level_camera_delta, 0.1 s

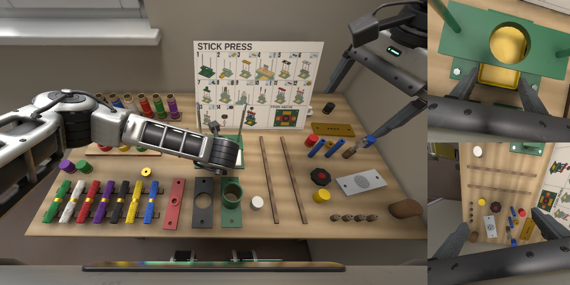R 261 226 238, 0 100 0, -34 0 94, 110. L 20 506 279, 0 91 42, 100 0 0, 69. Base. Head 0 55. Camera 537, 0 82 57, 100 0 0

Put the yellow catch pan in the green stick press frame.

L500501500500500500513
